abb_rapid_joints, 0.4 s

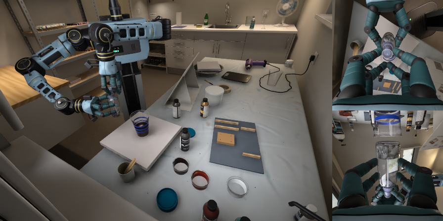R joints 36 68 -66 104 0 38 -32, 469 -127 225, 34 94 -4, -94 34 2, 35, tips 19 -25 130, 19 26 131, -19 26 131, -19 -25 130. L joints 98 -8 -87 58 97 -94 44, 479 -108 299, -1 -3 -100, -92 40 0, 14, tips 19 15 129, 19 -15 130, -19 -6 131, -19 4 130. Torso joints 713. Base. Camera 1125 -91 602, -78 25 -57, 34 94 -6
T_ROB_R: MoveAbsJ [36.2,68.0,-66.2,104.3,-0.2,37.5,-31.7], vmax, fine, tool0;
T_ROB_R: g_MoveTo 35.3;
T_ROB_R: Set_thumb [19.0,-25.0,129.8];
T_ROB_R: Set_index [18.6,26.5,130.5];
T_ROB_R: Set_middle [-18.6,25.9,130.5];
T_ROB_R: Set_ring [-18.6,-25.2,130.4];
T_ROB_L: MoveAbsJ [97.9,-8.3,-87.3,58.3,97.1,-93.8,43.9], vmax, fine, tool0;
T_ROB_L: g_MoveTo 14.1;
T_ROB_L: Set_thumb [18.9,14.8,129.2];
T_ROB_L: Set_index [18.6,-15.5,129.9];
T_ROB_L: Set_middle [-18.6,-6.3,130.7];
T_ROB_L: Set_ring [-18.6,3.8,130.4];
Set_torso [712.9];
Set_base [0.0,0.0,0.0];

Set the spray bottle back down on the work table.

T_ROB_R: MoveAbsJ [36.6,68.2,-66.2,104.8,-0.3,37.2,-31.2], vmax, fine, tool0;
T_ROB_R: g_MoveTo 20.7;
T_ROB_R: Set_thumb [18.7,-1.3,121.0];
T_ROB_R: Set_index [18.6,-10.6,112.9];
T_ROB_R: Set_middle [-18.6,-9.9,113.6];
T_ROB_R: Set_ring [-18.6,9.9,114.4];
T_ROB_L: MoveAbsJ [98.6,-8.7,-86.8,57.6,97.2,-94.9,43.7], vmax, fine, tool0;
T_ROB_L: g_MoveTo 0.1;
T_ROB_L: Set_thumb [18.9,1.8,124.1];
T_ROB_L: Set_index [18.6,5.2,120.9];
T_ROB_L: Set_middle [-18.6,17.6,116.7];
T_ROB_L: Set_ring [-18.6,-19.1,116.4];
Set_base [0.1,0.0,0.0];
